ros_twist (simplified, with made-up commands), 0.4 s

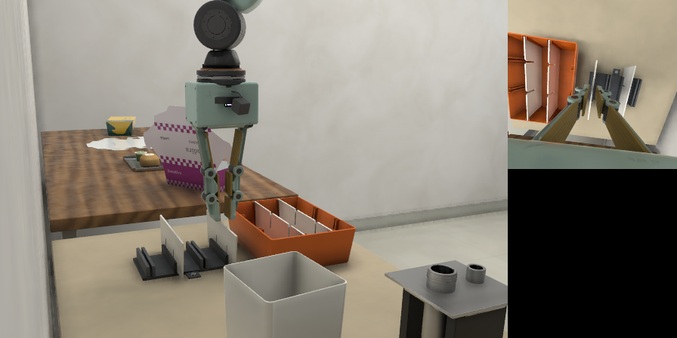R 721 -394 109, -1 0 -100, 100 -1 -1, 18. Camera 1046 491 396, -39 -89 -22, -92 40 1

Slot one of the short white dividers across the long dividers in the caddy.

twist: {linear: {x: 0.000, y: 0.001, z: -0.007}, angular: {x: 0.00, y: 0.00, z: 0.00}}
gripper: {position: 0.018}
